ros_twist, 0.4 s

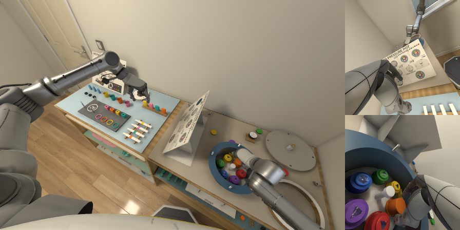R 464 -326 900, 17 -24 -96, 85 53 1, 31, tips 13 17 134, 17 83 136, 7 46 78, -11 44 69. L 620 256 1154, 0 0 -100, -1 100 0, 42, tips 12 -11 134, 16 -90 135, 6 -47 80, -11 -43 71. Base. Camera 132 11 1629, 65 9 -76, 14 -99 0

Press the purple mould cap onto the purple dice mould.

right_twist: {linear: {x: -0.002, y: -0.001, z: 0.038}, angular: {x: 0.00, y: 0.00, z: 0.00}}
right_gripper: {position: 0.036}
right_thumb: {thumb_x: -0.003, thumb_y: -0.010, thumb_z: 0.000}
right_index: {index_x: -0.002, index_y: 0.011, index_z: 0.000}
right_middle: {middle_x: 0.000, middle_y: 0.000, middle_z: 0.000}
right_ring: {ring_x: 0.000, ring_y: -0.001, ring_z: 0.003}
left_twist: {linear: {x: 0.000, y: 0.000, z: 0.000}, angular: {x: 0.00, y: 0.00, z: 0.00}}
left_gripper: {position: 0.042}
left_thumb: {thumb_x: 0.000, thumb_y: 0.000, thumb_z: 0.000}
left_index: {index_x: 0.000, index_y: 0.000, index_z: 0.000}
left_middle: {middle_x: 0.000, middle_y: 0.000, middle_z: 0.000}
left_ring: {ring_x: 0.000, ring_y: 0.000, ring_z: 0.000}
cmd_vel: {linear: {x: 0.000, y: 0.000}, angular: {z: 0.000}}
